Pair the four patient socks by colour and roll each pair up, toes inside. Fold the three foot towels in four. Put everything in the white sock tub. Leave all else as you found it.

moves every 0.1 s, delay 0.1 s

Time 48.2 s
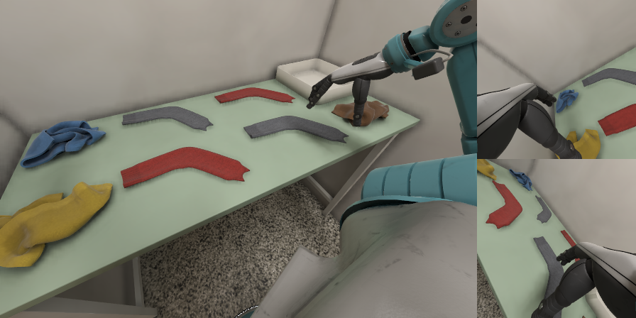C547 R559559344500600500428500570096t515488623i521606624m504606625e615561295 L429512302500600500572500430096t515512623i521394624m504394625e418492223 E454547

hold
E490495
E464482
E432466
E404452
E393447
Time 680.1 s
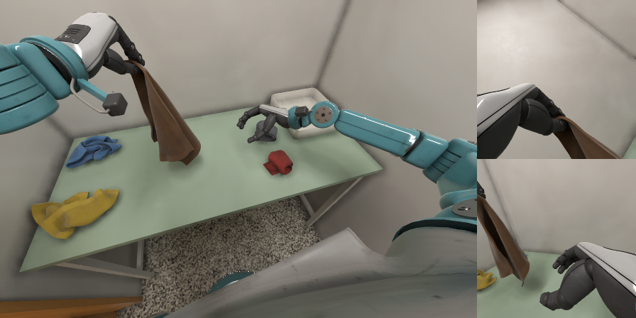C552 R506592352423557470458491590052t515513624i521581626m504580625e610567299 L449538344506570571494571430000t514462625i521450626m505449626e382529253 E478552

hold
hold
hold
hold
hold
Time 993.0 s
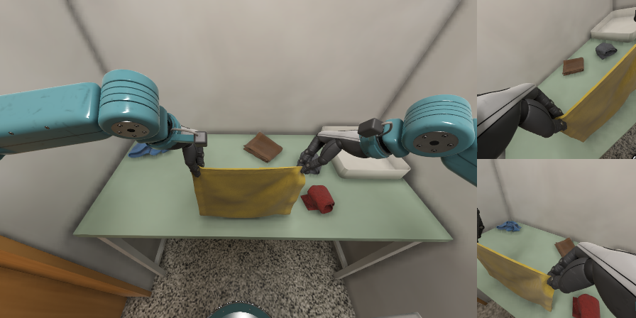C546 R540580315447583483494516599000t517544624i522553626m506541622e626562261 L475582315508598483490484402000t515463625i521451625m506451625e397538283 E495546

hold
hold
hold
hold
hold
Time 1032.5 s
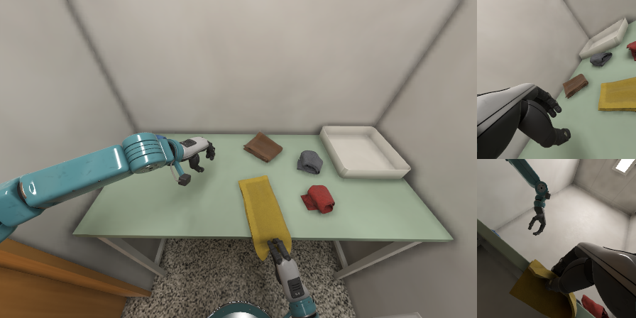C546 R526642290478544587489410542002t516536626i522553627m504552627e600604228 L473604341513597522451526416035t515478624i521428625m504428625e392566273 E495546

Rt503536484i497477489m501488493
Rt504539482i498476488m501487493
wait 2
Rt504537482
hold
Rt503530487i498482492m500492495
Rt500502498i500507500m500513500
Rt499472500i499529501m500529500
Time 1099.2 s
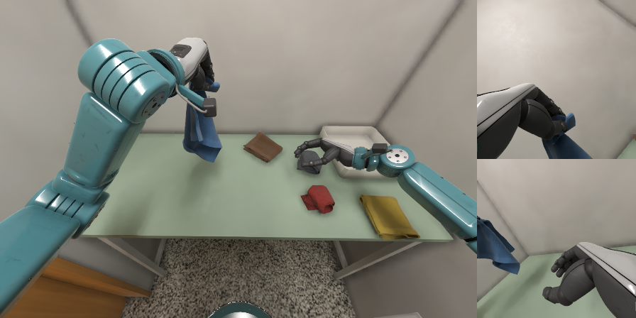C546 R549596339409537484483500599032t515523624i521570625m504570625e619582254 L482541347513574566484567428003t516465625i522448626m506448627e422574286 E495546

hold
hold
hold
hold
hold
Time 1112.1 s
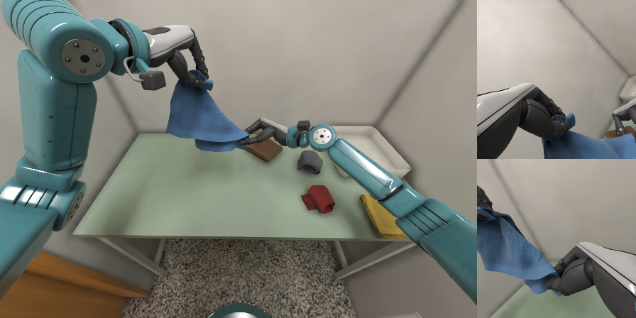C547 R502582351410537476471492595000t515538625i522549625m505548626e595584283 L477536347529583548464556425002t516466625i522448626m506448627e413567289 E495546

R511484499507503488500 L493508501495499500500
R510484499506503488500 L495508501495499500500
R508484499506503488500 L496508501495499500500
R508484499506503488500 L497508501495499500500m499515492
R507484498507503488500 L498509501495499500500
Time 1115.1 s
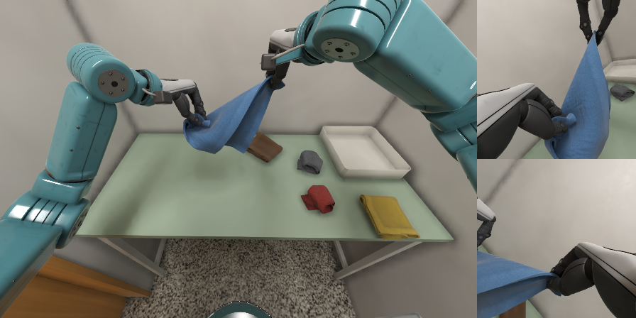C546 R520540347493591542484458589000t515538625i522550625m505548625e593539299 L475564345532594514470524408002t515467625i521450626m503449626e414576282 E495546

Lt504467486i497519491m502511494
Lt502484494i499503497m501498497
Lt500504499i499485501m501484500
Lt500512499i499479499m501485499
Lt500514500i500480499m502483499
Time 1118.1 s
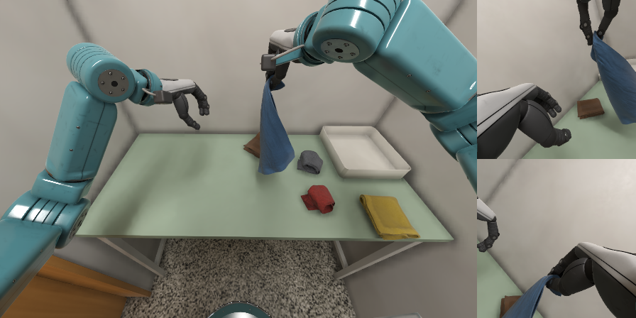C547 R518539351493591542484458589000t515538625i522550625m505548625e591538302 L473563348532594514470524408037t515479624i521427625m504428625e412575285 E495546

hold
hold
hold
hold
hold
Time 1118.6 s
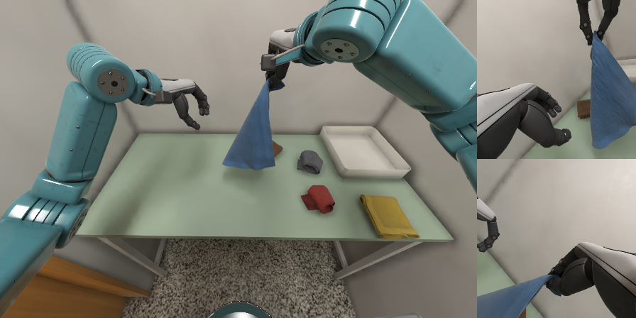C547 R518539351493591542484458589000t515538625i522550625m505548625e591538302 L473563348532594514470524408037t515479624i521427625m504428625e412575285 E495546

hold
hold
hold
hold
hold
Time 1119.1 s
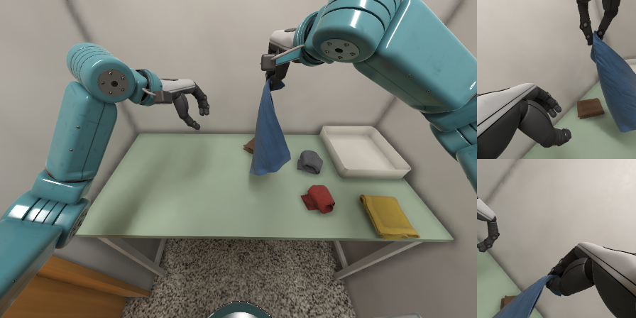C547 R518539351493591542484458589000t515538625i522550625m505548625e591538302 L473563348532594514470524408036t515479624i521427625m504428625e412575285 E495546

hold
hold
hold
hold
hold
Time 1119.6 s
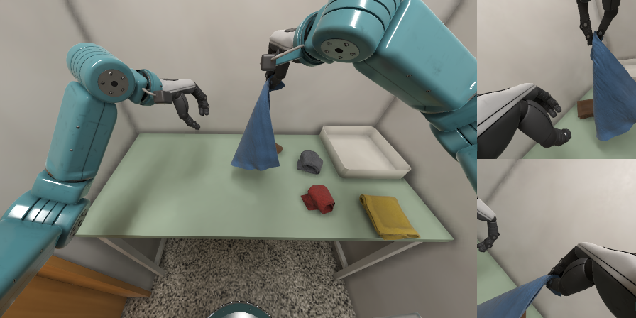C547 R518539351493591542484458589000t515538625i522550625m505548625e591538302 L473563348532594514470524408036t515479624i521427625m504428625e412575285 E495546

hold
hold
hold
hold
hold
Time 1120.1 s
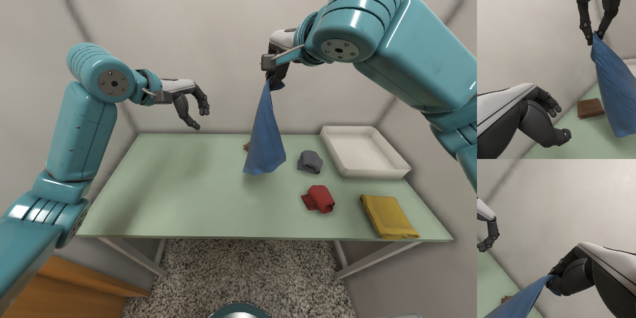C547 R518539351493591542484458589000t515538625i522550625m505548625e591538302 L473563348532594514470524408036t515479624i521427625m504428625e412575285 E495546

hold
hold
hold
hold
hold
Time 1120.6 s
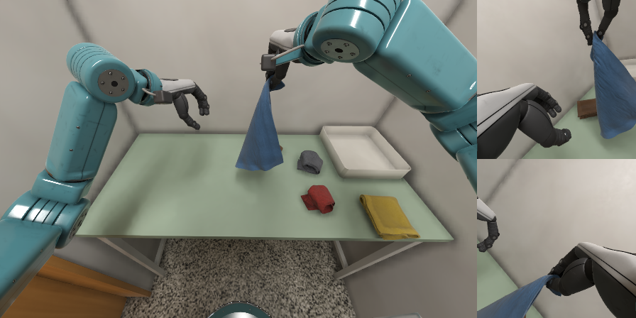C547 R518539351493591542484458589000t515538625i522550625m505548625e591538302 L473563348532594514470524408036t515479624i521427625m504428625e412575285 E495546

hold
hold
hold
hold
hold
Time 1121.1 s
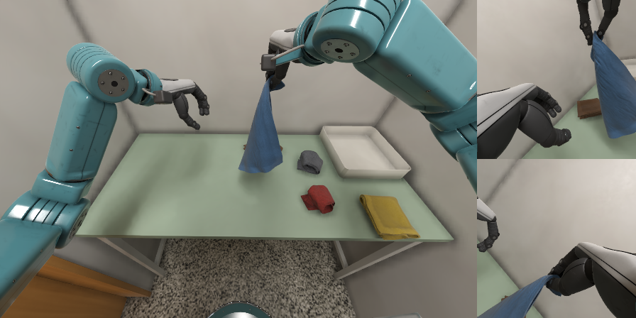C547 R518539351493591542484458589000t515538625i522550625m505548625e591538302 L473563348532594514470524408036t515479624i521427625m504428625e412575285 E495546

hold
hold
hold
hold
hold
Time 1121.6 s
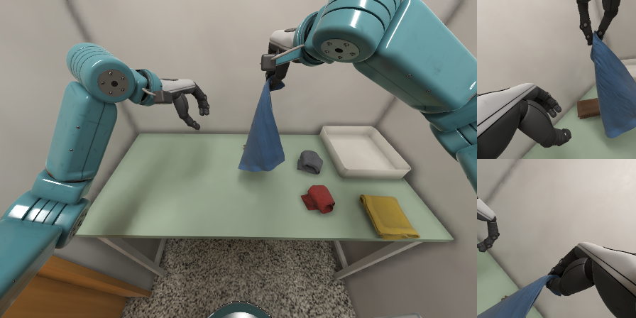C547 R518539351493591542484458589000t515538625i522550625m505548625e591538302 L473563348532594514470524408036t515479624i521427625m504428625e412575285 E495546

hold
hold
hold
hold
hold
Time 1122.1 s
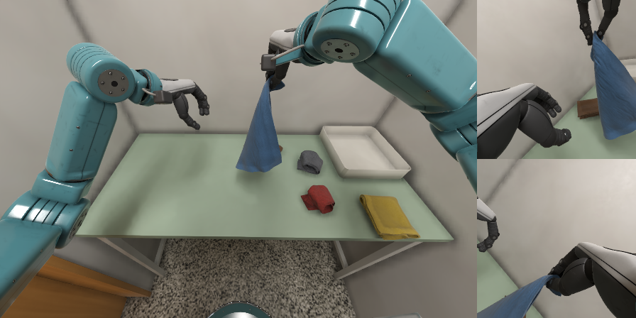C547 R518539351493591542484458589000t515538625i522550625m505548625e591538302 L473563348532594514470524408036t515479624i521427625m504428625e412575285 E495546

hold
hold
hold
hold
hold
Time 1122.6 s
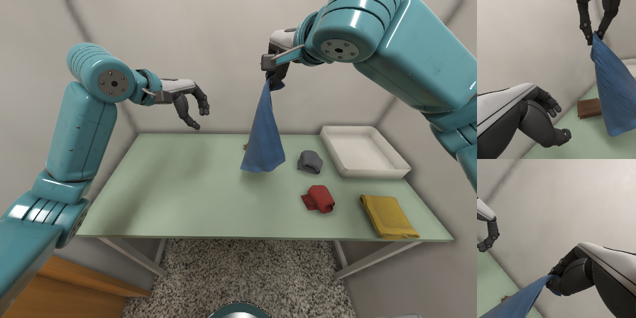C547 R518539351493591542484458589000t515538625i522550625m505548625e591538302 L473563348532594514470524408036t515479624i521427625m504428625e412575285 E495546

hold
hold
hold
hold
hold
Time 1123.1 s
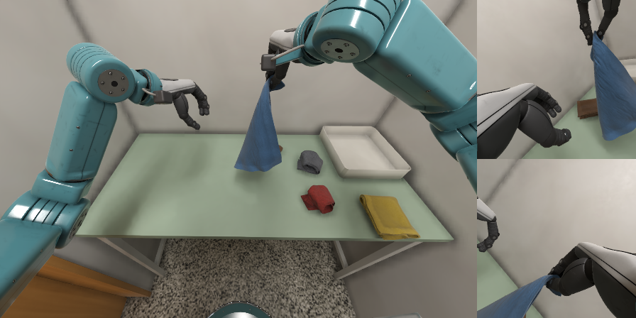C547 R518539351493591542484458589000t515538625i522550625m505548625e591538302 L473563348532594514470524408036t515479624i521427625m504428625e412575285 E495546

hold
hold
hold
hold
hold
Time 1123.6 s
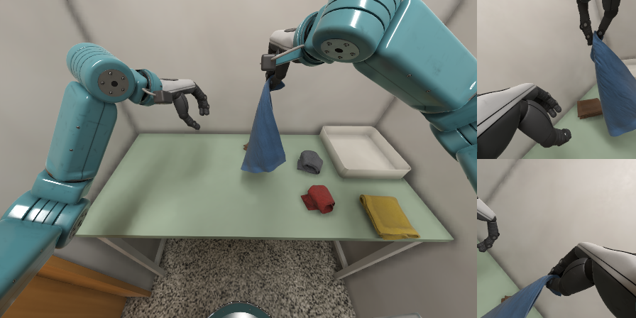C547 R518539351493591542484458589000t515538625i522550625m505548625e591538302 L473563348532594514470524408036t515479624i521427625m504428625e412575285 E495546

hold
hold
hold
hold
hold
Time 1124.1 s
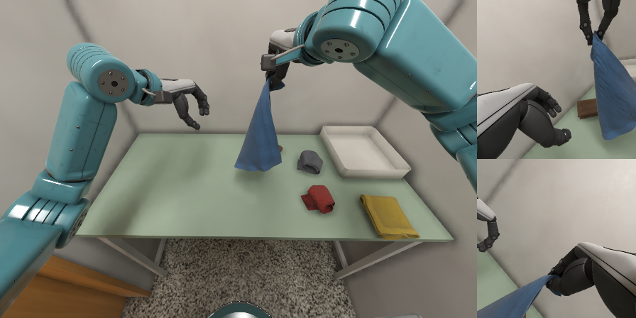C547 R518539351493591542484458589000t515538625i522550625m505548625e591538302 L473563348532594514470524408036t515479624i521427625m504428625e412575285 E495546

hold
hold
hold
hold
hold
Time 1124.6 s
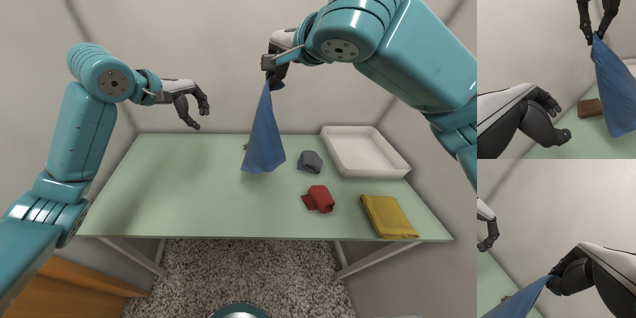C547 R518539351493591542484458589000t515538625i522550625m505548625e591538302 L473563348532594514470524408036t515479624i521427625m504428625e412575285 E495546

hold
hold
hold
hold
hold
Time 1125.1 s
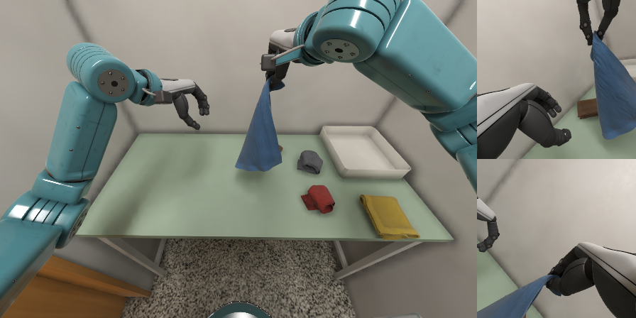C547 R518539351493591542484458589000t515538625i522550625m505548625e591538302 L473563348532594514470524408036t515479624i521427625m504428625e412575285 E495546

hold
hold
hold
hold
L500502501499500498500t500499500i500501500m500501500
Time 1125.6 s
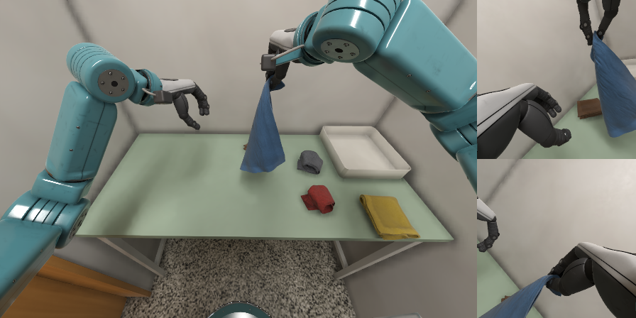C547 R518539351493591542484458589000t515538625i522550625m505548625e591538302 L473563348532594514470524408036t515479624i521427625m504428625e412575285 E495546

L499506502498500496500t500497500
L499510502497500494500t501488498i500507499m500504499
L498514503496499492500t500498500i500501500m500501500
L499516504496499490500t499502500
L498517504495499490500t499505501
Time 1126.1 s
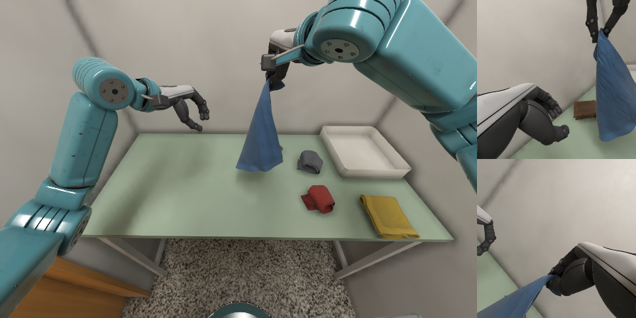C547 R518539351493591542484458589000t515538625i522550625m505548625e591538302 L473567349541591510473522406028t516473624i521431625m504430625e412578282 E495546

L498518504495500490500
L498518504495500489500
L499518504495499489500
L499518504495499489500
L499519504495500489500
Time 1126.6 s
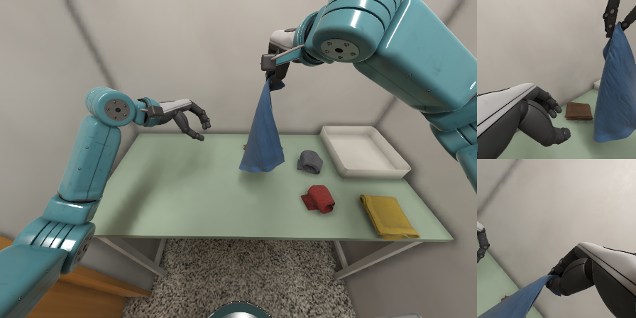C547 R518539351493591542484458589000t515538625i522550625m505548625e591538302 L473576351558582502478518404032t515477624i521429625m504430625e412586277 E495546

L499519504495500489500
L499518504494499489500
L499518504494499489500
L498519504495499489500
L498519504495500489500
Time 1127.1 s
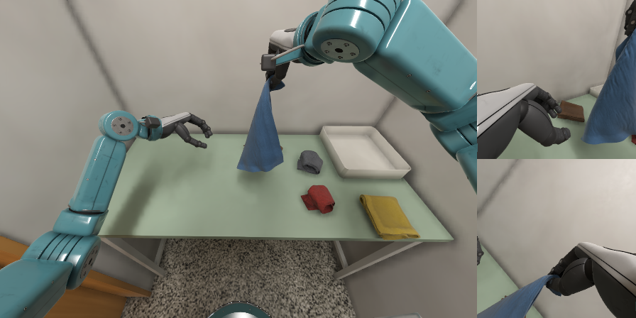C547 R518539351493591542484458589000t515538625i522550625m505548625e591538302 L472585353573568495482513402032t515477624i521429625m504430625e414592272 E495546

L499518504495500489500
L499518504495499489500
L499519503495499489500
L499519503495499489500
L500519504495500489500
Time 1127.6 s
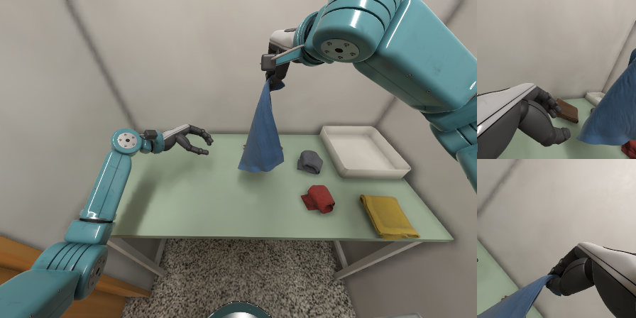C547 R518539351493591542484458589000t515538625i522550625m505548625e591538302 L472595355586551490485507401032t515477624i521429625m504430625e418596268 E495546

L499519504495499490500
L500518503495499490500e502501499
L499516503495500491500e498499500
L499511503497500493500e499499501
L500508502498500496500
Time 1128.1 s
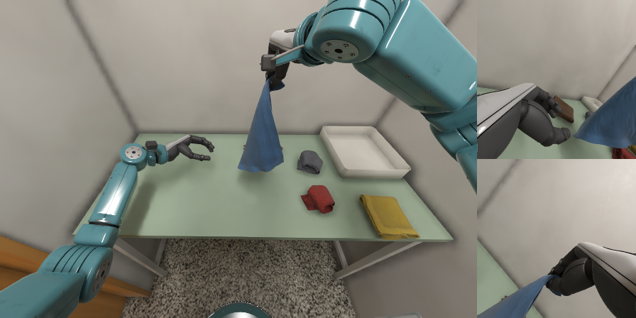C546 R519541347493591542484458589000t515538625i522550625m505548625e593540299 L474605354593534487486501401032t515477624i521429625m504430625e421599265 E495546

L500504501499499498500
hold
hold
hold
hold
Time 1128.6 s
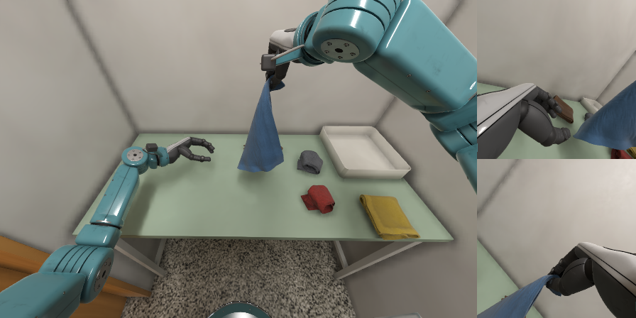C546 R520540347493591542484458589000t515538625i522550625m505548625e593539299 L474606354594531487487500401032t515477624i521429625m504430625e422599265 E495546

hold
hold
hold
hold
hold
hold
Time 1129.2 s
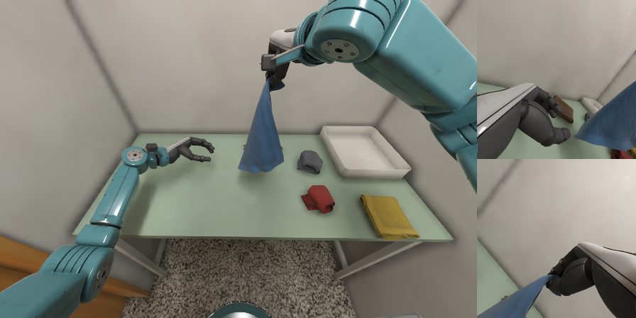C546 R520540347493591542484458589000t515538625i522550625m505548625e593539299 L474606354594531487487500401032t515477624i521429625m504430625e422599265 E495546

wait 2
R499499500500501500500 L500500499
R499499499500503500500 L499501498500499499500
R497499499500505500500 L498501497500497498500
R496498499499506500500 L498501497500496497500
R495498499499507500500 L497502496501496497500
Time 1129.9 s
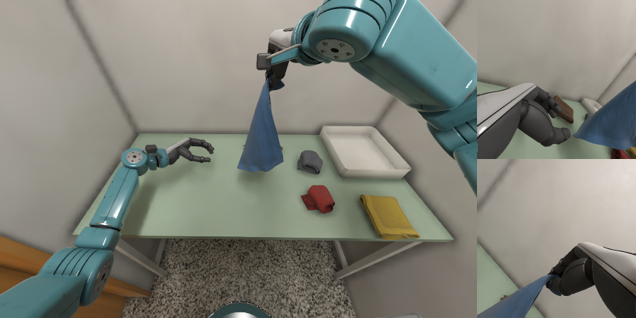C546 R519540347494591542488458590000t515538625i522550625m505548625e591539299 L474606353595530489488500401032t515477624i521429625m504430625e422600263 E495546

R495498499500508500500 L497502496501496497500
R495498499500508500500 L497502496500495497500
R495497498499509500500 L498501496500495497500
R495497499499509500500e486489504 L498502495501495497500
R495497499500508500500e488486502 L497502495501495497500e496505488
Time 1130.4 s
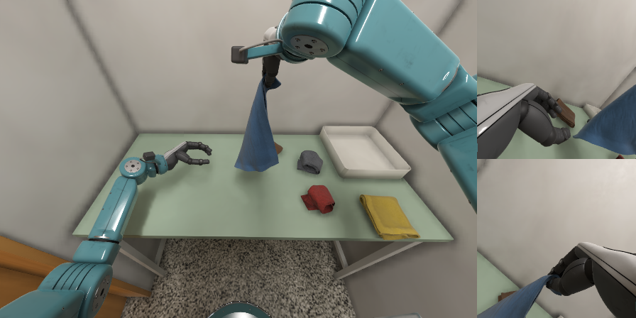C546 R517539347500591541501459591000t515538625i522550625m505548625e583536302 L472607352597525497497501400032t515477624i521429625m504430625e422604257 E495546

R495498499500508500500e488487502 L497502496501495497500e494504488
R495498498500508500500e487488502 L497502496500496497500e495504489
R495498499500508500500e486489502 L498502495500496497500e499505489
R495497499499509500500e487487501 L497502495500495497500
R494497498499508500500e488481499 L497501496501495497500
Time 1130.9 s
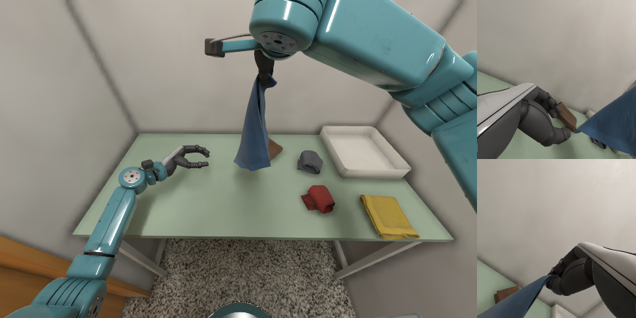C546 R514538346506591540515459590000t515538625i522550625m505547625e577530303 L471608350598519506505502400032t515477624i521429625m504430625e421607251 E495546

R494498498500508500500e489478498 L498502496501495497500
R496498499500508500500e489477496 L498502496501495497500
R496498499499509500500e489476495 L498502496500495497500
R495496499499508500500e487475494 L498500495501495497500
R495498498500508500500e487478494 L498503495501495497500
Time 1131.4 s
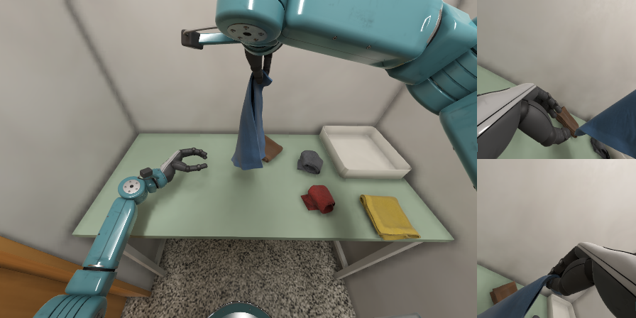C547 R510535348512592538528460587000t515538625i522550625m505547625e569517305 L468606351598514515515503401032t515477624i521429625m504430625e421608247 E495546

R495498499500508501500e487481494 L497502496501496497500
R495497499500508501500e486482494 L497502496500496497500e498503490
R495497499499508500500e485483494 L498502495500495497500e495502489
R495497499499509500500e484484493 L498502495501495497500e497502489
R495497499500509500500e484486493 L498502496501495497500
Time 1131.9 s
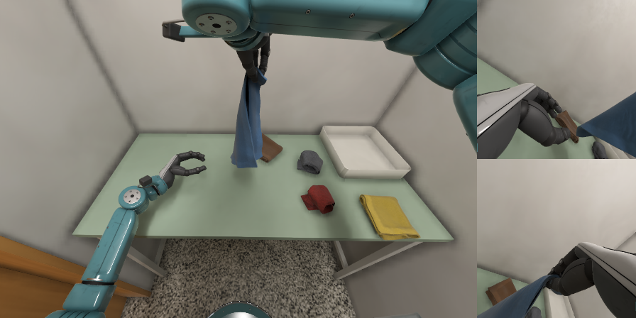C547 R508534348517592535541461583000t515539625i522550625m505547625e562507302 L466607349597509524524503403032t515477624i521429625m504430625e422611242 E495546

R495497499500508500500e484487493 L497502496500495497500
R495497499500508500500e483488493 L497501496500495497500
R495498499500508500500e484489492 L498502495501495497500e501502490
R495498499499508500500e483490492 L498502496501496497500e498501491
R495497499499508500500e483491492 L498502496500496497500e499501491
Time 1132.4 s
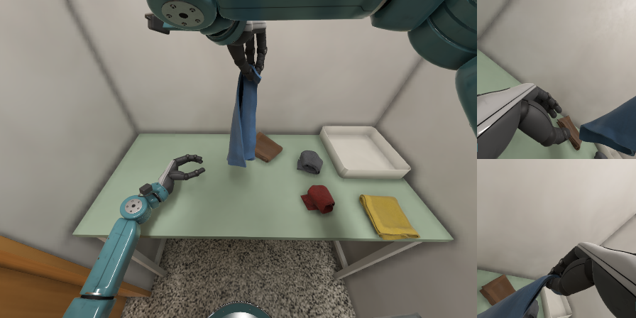C546 R507534344522592532553461575000t515539625i522550625m505547625e555501295 L467610344595503533532503405032t515477624i521429625m504430625e424614234 E495546

R495497499500508501500e483492492 L498501496501495497500e501501491
R496498499500508501500e483493492 L498502495501495497500e501502490
R496498499500508500500e482494492 L498502495501495497500e502502491
R495497499500509500500e481495492 L498502496500495497500e503502492
R495497499500509500500e481496491 L498502496500496497500e504501492
